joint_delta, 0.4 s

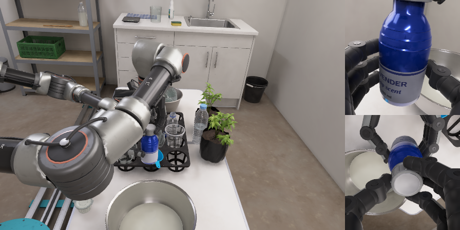R joints 100 51 -82 84 -85 106 -162, 571 -322 298, 1 1 -100, 96 28 1, 29, tips 0 -19 144, 23 10 144, 0 28 146, -23 8 144. L joints 64 0 -78 74 -143 4 -65, 574 -312 211, 36 -93 0, -93 -36 0, 48, tips 0 33 144, 23 -32 147, 0 -32 147, -23 -33 147. Torso joints 570. Base. Camera 281 -874 741, 48 70 -53, 85 -53 6

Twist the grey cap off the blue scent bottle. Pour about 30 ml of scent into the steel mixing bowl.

R530492492483515518496485t500528486i500493497m500464484r500501500 L498498502499496498497485t500464485i500521495m500521495r500521495 B500500500
